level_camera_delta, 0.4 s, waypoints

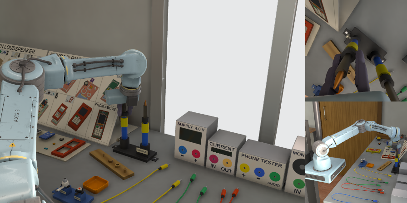R -77 419 1029, -11 94 33, 95 0 31, 22. Camera 568, 1 35 94, 100 -2 0

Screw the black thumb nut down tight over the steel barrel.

R496501494501589500490
